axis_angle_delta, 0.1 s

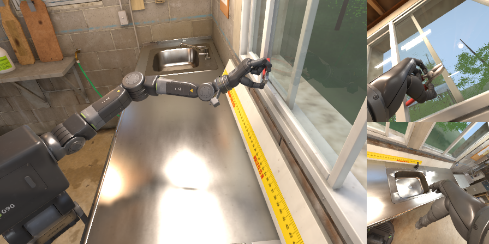R 302 39 1603, 0 0 -100, 100 0 0, 96, tips 15 -12 123, 21 106 124, 4 106 125, -13 107 122, -28 104 102. L 521 769 1428, 81 55 -17, -12 -12 -99, 14, tips 21 -25 107, 21 -65 108, 6 -45 63, -10 -43 56, -22 -42 51. Camera 803 83 1789, -58 54 -61, 73 67 -9

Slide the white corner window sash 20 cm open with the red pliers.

right position: -0.2 0.3 0.0
left position: -2.3 2.6 0.0; rotation: -0.45 -0.68 0.58 0.4; gripper: 0.0; thumb: -0.2 -1.7 -0.8; index: 0.1 2.0 -1.1; middle: 0.0 0.0 0.0; ring: 0.0 0.0 0.0; little: 0.0 0.0 0.0
